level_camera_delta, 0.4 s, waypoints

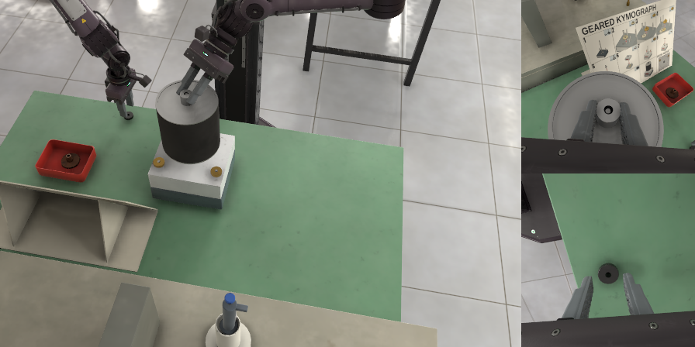R -366 1219 1154, 0 100 0, -27 0 -96, 38. L -141 921 918, -54 66 -53, -69 1 72, 28. Base. Camera 2025, 3 80 60, 100 -4 0

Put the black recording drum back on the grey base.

R499500501499500499500 L500520501499500500474 B500500500
